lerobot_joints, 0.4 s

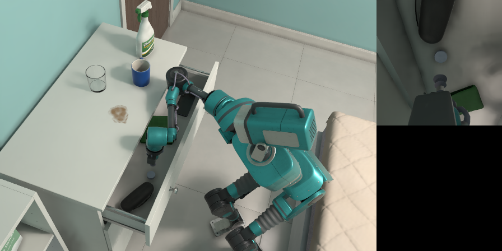R joints 108 73 -79 139 78 -87 16, 404 -249 100, 6 2 -100, 76 -64 3, 40. Torso joints 229. Camera 709 462 1405, -32 -51 -80, -89 44 8
{"j1.pos": 107.8, "j2.pos": 73.0, "j3.pos": -78.9, "j4.pos": 139.4, "j5.pos": 78.1, "j6.pos": -86.8, "j7.pos": 16.1, "grip.pos": 100, "t1.pos": 228.9}

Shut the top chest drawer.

{"j1.pos": 120.9, "j2.pos": 68.5, "j3.pos": -74.1, "j4.pos": 143.7, "j5.pos": 92.2, "j6.pos": -99.7, "j7.pos": 21.8, "grip.pos": 100, "t1.pos": 228.0}
